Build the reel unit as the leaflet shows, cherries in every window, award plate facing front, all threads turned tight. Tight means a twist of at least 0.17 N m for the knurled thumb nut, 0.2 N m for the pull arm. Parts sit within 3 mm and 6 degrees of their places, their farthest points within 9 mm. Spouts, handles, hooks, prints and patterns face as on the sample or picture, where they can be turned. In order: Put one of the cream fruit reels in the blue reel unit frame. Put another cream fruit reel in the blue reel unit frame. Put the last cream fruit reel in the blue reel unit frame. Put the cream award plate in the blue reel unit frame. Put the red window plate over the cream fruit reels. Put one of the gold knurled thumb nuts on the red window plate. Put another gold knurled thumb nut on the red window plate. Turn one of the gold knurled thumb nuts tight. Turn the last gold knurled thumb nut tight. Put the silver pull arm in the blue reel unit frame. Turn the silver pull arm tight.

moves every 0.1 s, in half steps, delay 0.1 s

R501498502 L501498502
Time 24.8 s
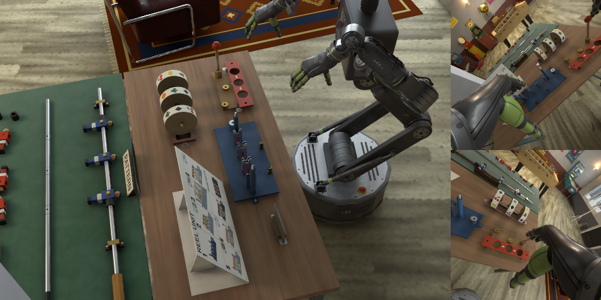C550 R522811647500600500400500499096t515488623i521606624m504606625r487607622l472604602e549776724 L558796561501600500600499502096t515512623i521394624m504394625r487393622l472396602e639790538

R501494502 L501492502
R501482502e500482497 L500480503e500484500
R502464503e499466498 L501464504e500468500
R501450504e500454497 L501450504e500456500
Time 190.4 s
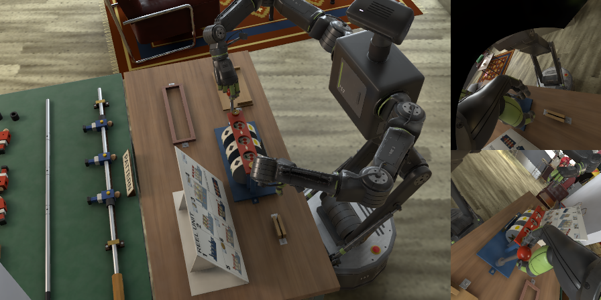C550 R490832592500600501515501401028t517525624i524569625m506568625r490543556l478542551e530778672 L532824478500600500443500418035t515478624i524428625m507428625r490460566l479461559e587784448

R498500501500592500500
R498500501500584500500t499515496m500492497
R498500501500578503500
R500500503500576503500e510500507
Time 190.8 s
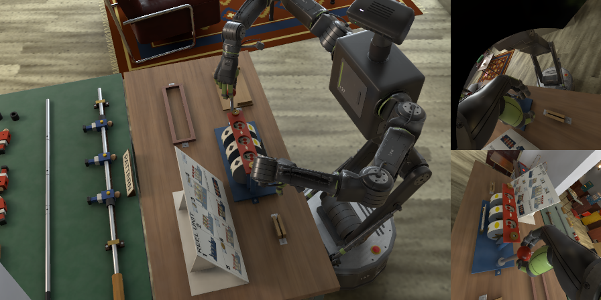C550 R490832591501600500461500408028t517525624i524568625m506568625r490543556l478542551e536778678 L532824478500600500443500418035t515478624i524428625m507428625r490460566l479461559e587784448

R500500503501576502500e497510500
R498500501500578500500e484512489
R497500502500586500500e469514476
R498500504501594502500
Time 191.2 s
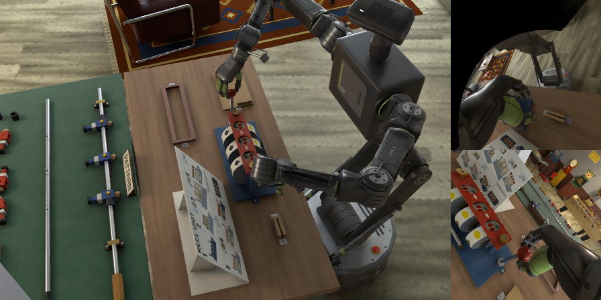C550 R490832591500600499418500443028t516524624i524568625m506568625r490543556l478542551e536779679 L532825477500600500443500418035t515478624i524428625m507428625r490460566l479461559e587784449

R498500504501600502500
R498498504503606500500
R498498504503610500500e440456400
R498498504503612500500
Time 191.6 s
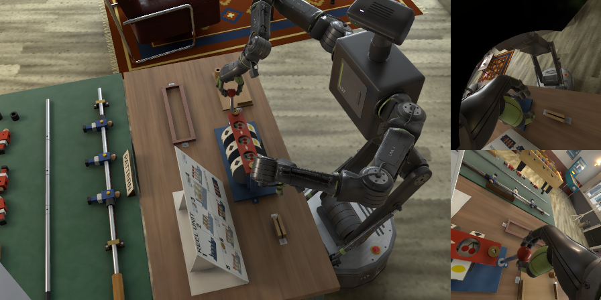C550 R490832591501600499403501524028t515523624i524566625m506567624r490543556l478542551e523773662 L532825477500600500443500418035t515478624i524428625m507428625r490460566l479461559e587784449

R498498504503612500500t500518496m500494499e458460394
R501498504503612500500e473450398
R501498504503612500500e484452402
R501498504503612500500e491462414
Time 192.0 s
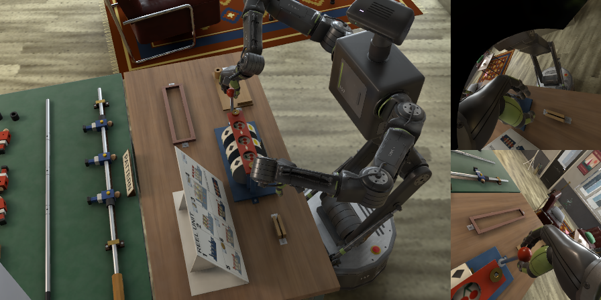C550 R490832591500600499450501587028t512523624i524566625m506567625r490543556l478542551e517764641 L532825477500600500443500418035t515478624i524428625m507428625r490460566l479461559e587784448

R501496504503584500500t504519496i499495499
R501496504500540500500
hold
hold
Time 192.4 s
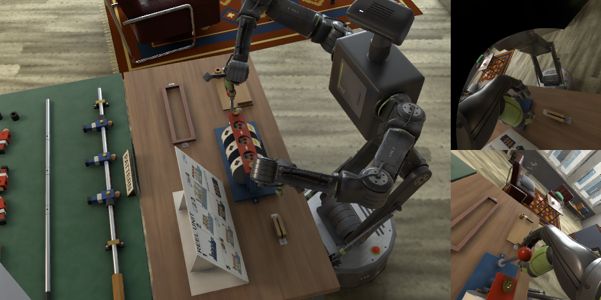C550 R490832591499600500486500599028t512524624i523567625m506568626r490543556l478542551e516762635 L532825477500600500443500418035t515478624i524428625m507428625r490460566l479461559e587784448

Rt505517496m500493497
R502498503502498499500t502508498i500497499m500496498
R502496503t499500500i500501500m500501500
R502496503502496499500t499498500i500502500m500503500
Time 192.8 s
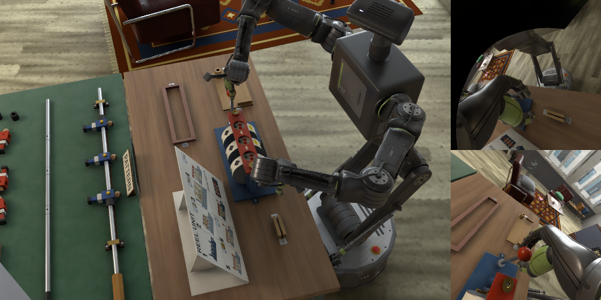C550 R490832591499600500485500599030t513523624i524567625m506568625r490543556l478542551e516762634 L532825477500600500443500418035t515478624i524428625m507428625r490460566l479461559e587784448

R504496502500488500500t499496500i500504500m500505500
R504496502499452498500t501494500i500508500m500508500r500499502l500499502e509490518
R504498502499414498500t502495500m500506500r500497504l501497503
R504498502500396500500t502498500m500503500r500498506l501498505
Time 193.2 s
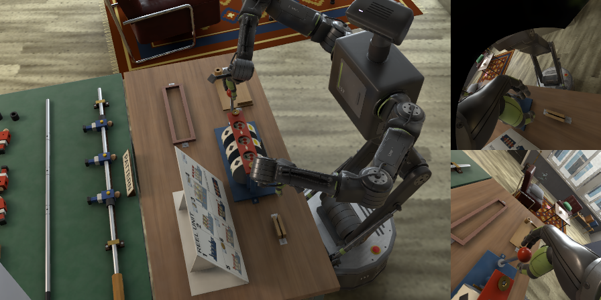C550 R490832591500600500453500588043t513517625i524574625m506576626r490542558l478540553e518761640 L531825477500600500443500418035t515478624i524428625m507428625r490460566l479461559e587784448

R502500503500392500500t502500500r500500504l500499503e526506578
R501500502500392500500t501501500r500500503l500500502
R501500502502392499500r500500502l500500502
R501498502502390499500r500500502e546544603
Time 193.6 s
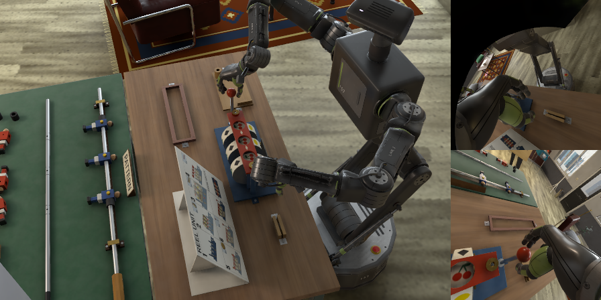C550 R490832591500600500404500527044t514517624i524576625m506576625r490541563l478539556e524764658 L532824478500600500443500418035t515478624i524428625m507428625r490460566l479461559e587784448

R504498502499392498500r500500502l501500502
R504498502499398498500r500500502l501500502e550550583
R501498502498406501500
R500498500497412500500r500500501
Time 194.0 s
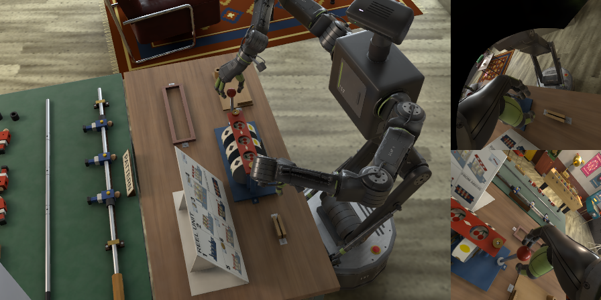C550 R490832591500600501411500454044t514517624i524576625m506576625r490541565l479539559e534774676 L532824478500600500443500418035t515478624i524428625m507428625r490460566l479461559e587784448

R502500499499416498500
R502498499500418500500
R502496499500418500500e493528500
R503496500500418500500
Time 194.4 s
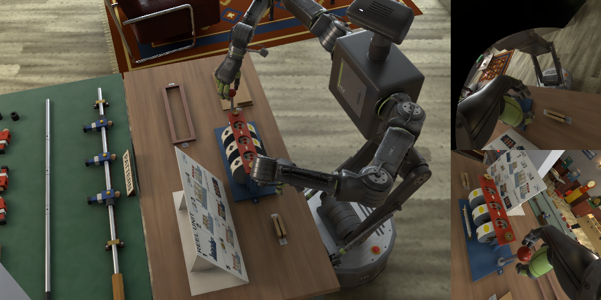C550 R490832591500600500453500412044t514517624i524576625m506576625r490541565l479539559e536781679 L531825478500600500443500418035t515478624i524428625m507428625r490460566l479461559e587784448

R504498502499416498500
R503498500497410500500
R502498499498402501500
R503498498498396501500
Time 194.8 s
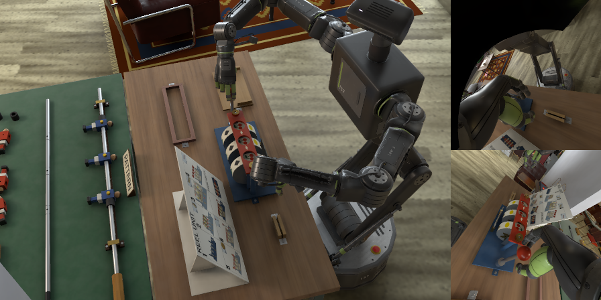C550 R490832592500600500517500401044t514517624i524576625m506576625r490541565l479539559e529783673 L531824478500600500443500418035t515478624i524428625m507428625r490460566l479461559e587784448

R503498498500392500500
R503498500500390500500e442496416
R503496500500390500500
R503496500501390502500e454492409
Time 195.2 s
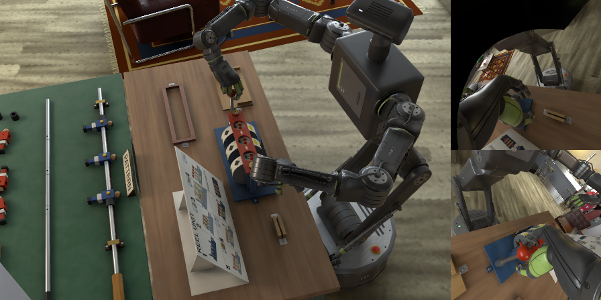C550 R490832591500600500576499435044t514517624i524576625m506576625r490541565l479539559e520783661 L531824478500600500443500418035t515478624i524428625m507428625r490460566l479461559e587784448

R503500500501390502500
R501498502501390502500e471490419
R501498502501398502500t501506500i500494500m500494500e483468428
R501496502501436502500t501512500i500488500m500488500
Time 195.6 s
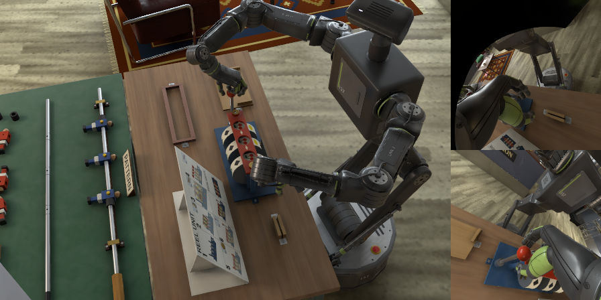C550 R490832591500600499598500519041t515518625i524575625m506575625r490541565l479539559e512779641 L531825477500600500443500418035t515478624i524428625m507428625r490460566l479461559e587784448

R501496502501474502500t500502500i500499500m500499500e499482478
Rt500506499i500498499m500498499r500500499l500500499
R501500502501498502500t501512496i499496498m500497497r500500497l500500498
R501500502t501519495i499490498m500491497l501500497e500494493
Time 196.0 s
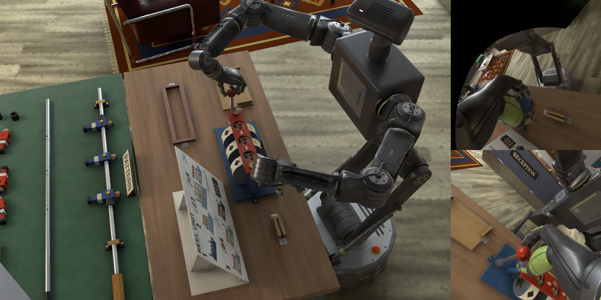C550 R490832591500600500595500530030t515525624i524570625m506570625r490541564l479539558e511777638 L532824478500600500443500418035t515478624i524428625m507428625r490460566l479461559e587784448

Rt501516496r500500497e501492494
Rr500500497l501501497
hold
R502498503500508500500r500500497l500500498
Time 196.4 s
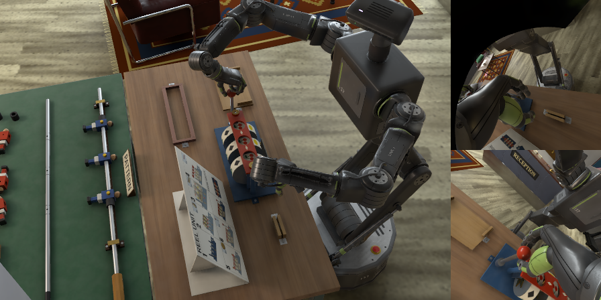C550 R490832591500600500595500531029t515525624i524569625m506569625r490541561l479540555e512776638 L532825477500600500443500418035t515478624i524428625m507428625r490460566l479461559e587784448

R502498503500546500500l500500498
R502498503500586500500t502516496r500501497l500500498e512506546
R504498502498606501500
R504498502498608501500
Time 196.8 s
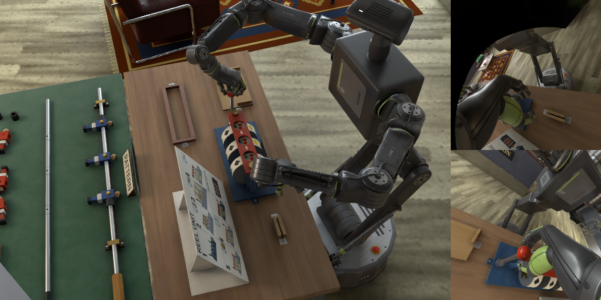C550 R490832591500600501599500489029t515525624i524569625m506569625r490541558l479540553e513777643 L531825477500600500443500418035t515478624i524428625m507428625r490460566l479461559e587784448

R504498502500610500500r500501498l500501499e536506581
R503498500500610500500
R503500500500610500500e551502581
R503500500498610501500
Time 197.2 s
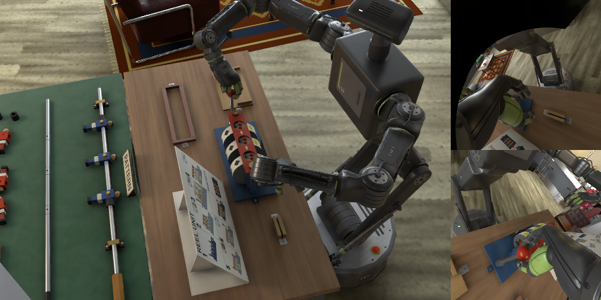C550 R490832591500600501552501414029t515525624i524569625m506569625r490542556l478541551e524778665 L532824478500600500443500418035t515478624i524428625m507428625r490460566l479461559e587784448

R503500500498606501500r499501499l500501499e557496565
R503500500500598500500
R502500499500590500500
R502500499500582500500
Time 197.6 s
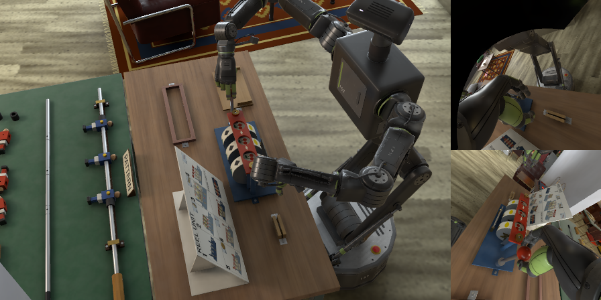C550 R490832591500600500482500402029t515525624i524569625m506569625r490543555l478542551e535777677 L532824478500600500443500418035t515478624i524428625m507428625r490460566l479461559e587784448

R502500499500580500500
R500500500500578500500e508502507
R500500500500578500500e494514499
R500500500501578502500e482516489
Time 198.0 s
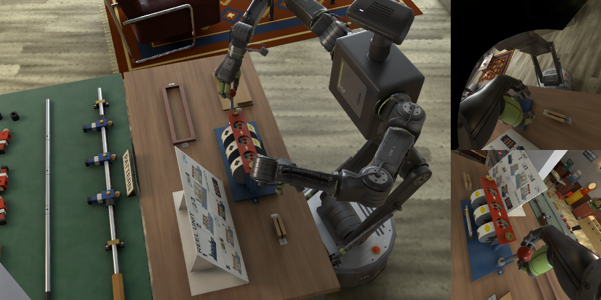C550 R490832591500600500437500422029t515525624i524569625m506569625r489543555l478542551e537777679 L532824478500600500443500418035t515478624i524428625m507428625r490460566l479461559e587784449

R500500500503584500500e467508473
R498500501502592499500
R498500501500602500500
R498500501501608502500
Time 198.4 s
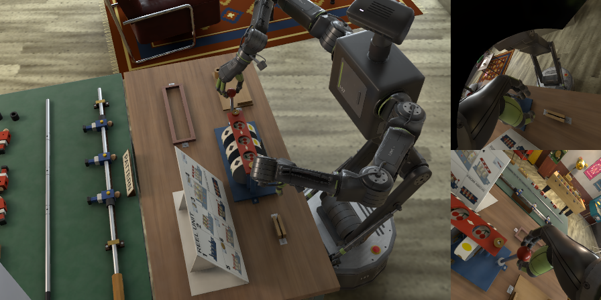C550 R490832591501600499401500484029t515525624i524569625m506569624r489543555l478542551e529777671 L532824478500600500443500418035t515478624i524428625m507428625r490460566l479461559e587784449

R498500501503610500500e440456400
R500500503503612500500
R500498503503612500500e456466395
R500498503503612500500e471458399
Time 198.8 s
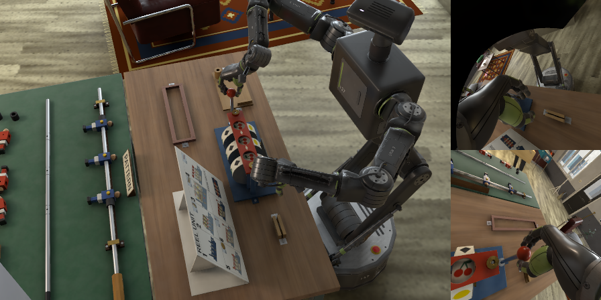C550 R490832591500600499420501560029t515525624i524568625m506569624r489543555l478542551e518769651 L532825477500600500443500418035t515478624i524428625m507428625r490460566l479461559e587784449

R501498504503612500500e485454404
R501498504502612499500e492458413
R501498504502584499500
R501498504502540499500t504517496m500494499e498490471
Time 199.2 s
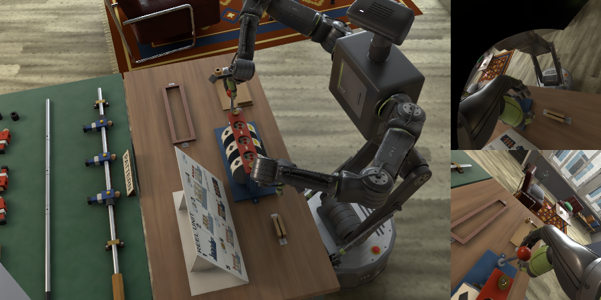C550 R490832591499600500482500598029t514525624i524568625m506569625r489543555l478542551e516761635 L532824477499600500443500418035t515478624i524428625m507428625r490460566l479461559e587784448

R501498504
hold
R502498503500500500500
hold
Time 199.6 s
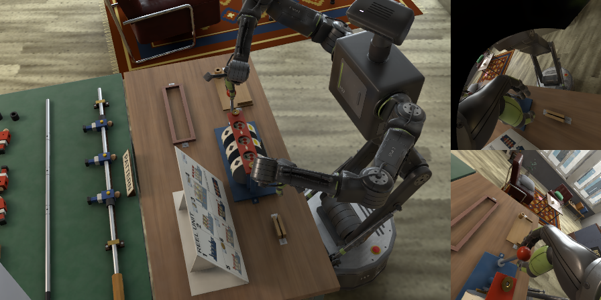C550 R490832591499600500486500599029t515524624i524568625m506568625r489543555l478542551e516760634 L532825477499600500443500418035t515478624i524428625m507428625r490460566l479461559e587784448

hold
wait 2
R500498503499498498500t502510498i499496499m500497499
R500498503500496497500t500501500i500499500m500499500
R501498502500496497500t500498500i500502500m500502500
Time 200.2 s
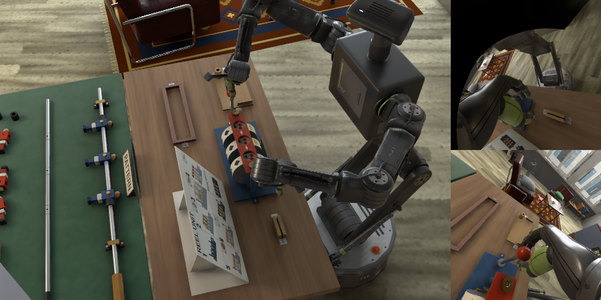C550 R490832591499600500485500599030t515523624i524568625m506569625r489543555l478542551e517760634 L532825477500600500443500418035t515478624i524428625m507428625r490460566l479461559e587784448

R501498502502488499500t500496500i500504500m500504500
R501498502500452500500t500495500i500507500m500507500r500499502l500499501
R502498503499414498500t500495500m500506500r500498504l500499503
R504498502499396498500t500497500r500498507l501498506e521496564
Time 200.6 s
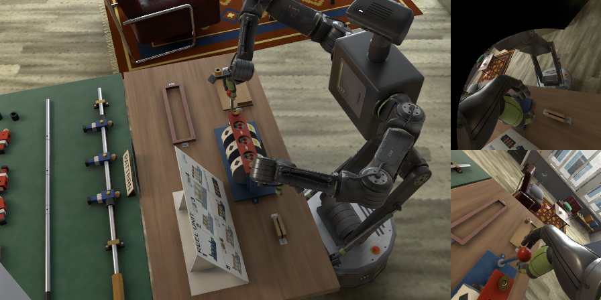C550 R490832591500600500462500592040t515519624i524574625m506574625r490542556l478541551e517760636 L531825477500600500443500418035t515478624i524428625m507428625r490460566l479461559e587784448

R504498502500392500500t500499500r500500505l501499504
R502500503500392500500r500500503
R501500502500392500500r500500502l500500502
R501500502500392500500r500500502
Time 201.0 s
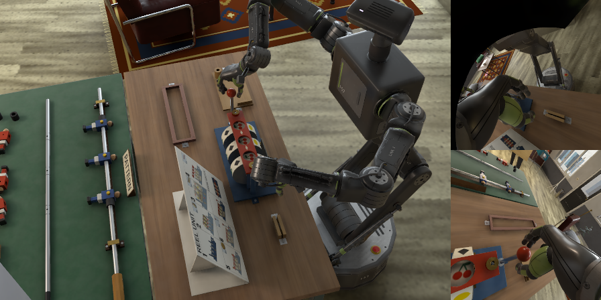C550 R490832591500600500407500537044t515517624i524576625m506576625r490541562l478540556e522762653 L532824477499600500443500418035t515478624i524428625m507428625r490460566l479461559e587784448

R503498500499392498500r500500502
R503498500499398498500r500500502l501500502
R501498502498406501500
R501498502498412501500
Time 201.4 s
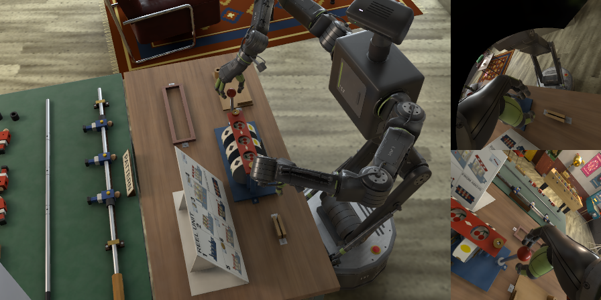C550 R490832591500600500408500461044t515517624i524576625m506576625r490541565l478540558e532773673 L532824478500600500443500418035t515478624i524428625m507428625r490460566l479461559e587784448

R502498499499416498500r500499501
R502498499499418498500
R502498499500418500500
R501498502500420500500l500499501
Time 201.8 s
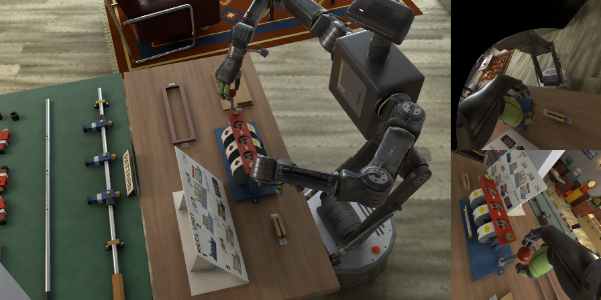C550 R490832591500600500447500415044t515517624i524576625m506576625r490540566l479540559e537780679 L531825478500600500443500418035t515478624i524428625m507428625r490460566l479461559e587784448

R503496500498416501500
R503496500498410501500
R503498500500406500500
R503498498500400500500e446492438
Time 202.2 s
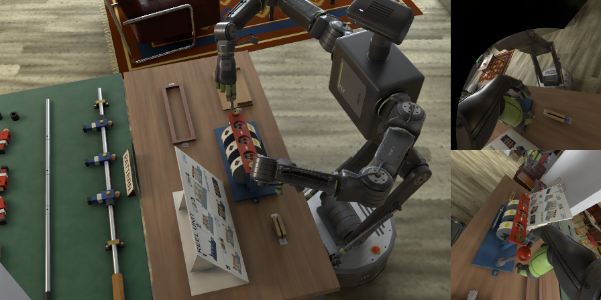C550 R490832592500600501516501401044t515517624i524576625m506576625r490540566l478539560e530782673 L531824478500600500443500418035t515478624i524428625m507428625r490460566l479461559e587784448

R503498498500394500500
R502498499498390501500
R502498499499390498500e447494410
R503496500500390500500
